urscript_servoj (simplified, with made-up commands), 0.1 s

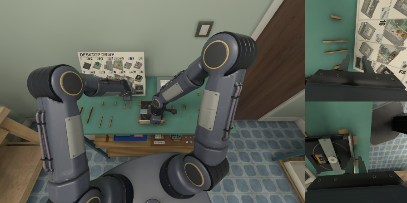R joints -13 35 -3 126 -21 20 -46, 365 -100 56, 5 20 -98, -97 24 0, 12. L joints -25 56 -4 91 -67 19 -25, 593 -12 71, 51 -14 -85, 82 -22 53, 38. Torso joints 539. Base. Head -15 54. Camera 43 -19 723, 56 -15 -81, -26 -97 0
right: servoj([-0.2320, 0.6048, -0.0551, 2.1918, -0.3631, 0.3454, -0.8038])
right: rq_move(228)
left: servoj([-0.4301, 0.9719, -0.0681, 1.5939, -1.1744, 0.3239, -0.4442])
left: rq_move(167)
set_torso([0.539])
set_base([0.000, 0.000, 0.0000])
set_head([-0.2587, 0.9503])

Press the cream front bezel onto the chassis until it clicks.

right: servoj([-0.2284, 0.6292, -0.0610, 2.1881, -0.3679, 0.3269, -0.8037])
left: servoj([-0.4279, 0.9727, -0.0657, 1.5915, -1.1726, 0.3256, -0.4478])
set_base([0.000, 0.000, -0.0002])
